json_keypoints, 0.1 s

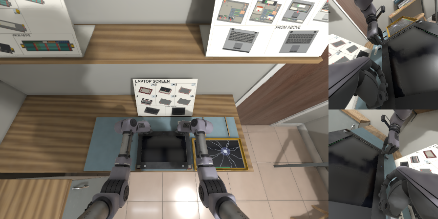R 466 -116 38, 0 5 -100, 31 95 5, 0, tips 15 39 106, 21 49 108, 5 44 65, -12 42 57, -28 39 53. L 465 121 38, 0 -5 -100, -31 95 -5, 0, tips 16 -39 106, 21 -49 108, 5 -44 65, -12 -42 58, -28 -40 53. Base. Head 0 64. Camera 222 0 917, 43 0 -90, 0 -100 0
{"right": {"points": [465.5, -122.3, 157.4, 462.6, -125.3, 37.1, 468.8, -106.4, 38.1], "thumb": [15.5, 39.3, 106.3], "index": [21.1, 49.3, 107.9], "middle": [5.0, 43.8, 65.0], "ring": [-11.7, 42.2, 57.4], "little": [-27.5, 39.3, 52.9]}, "left": {"points": [465.0, 127.1, 157.4, 461.6, 130.2, 37.1, 467.8, 111.2, 38.1], "thumb": [15.7, -38.8, 106.4], "index": [21.1, -48.9, 107.9], "middle": [5.0, -43.8, 64.8], "ring": [-11.7, -42.3, 57.5], "little": [-27.6, -39.7, 52.7]}, "base": [0.0, 0.0, 0.000], "head": [0.001, 1.121]}

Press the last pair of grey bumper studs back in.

{"right": {"points": [464.5, -122.7, 151.1, 461.5, -125.9, 30.8, 467.8, -106.9, 31.8], "thumb": [16.3, 47.4, 104.3], "index": [20.1, 42.5, 104.9], "middle": [5.0, 44.1, 63.6], "ring": [-11.5, 42.2, 57.3], "little": [-27.5, 40.2, 51.5]}, "left": {"points": [463.6, 127.0, 151.3, 460.1, 130.4, 30.9, 466.4, 111.1, 31.9], "thumb": [16.7, -46.4, 104.5], "index": [21.1, -42.6, 105.0], "middle": [5.0, -44.8, 63.3], "ring": [-11.5, -42.2, 57.4], "little": [-27.4, -39.9, 52.0]}, "base": [0.1, 0.2, 0.000]}
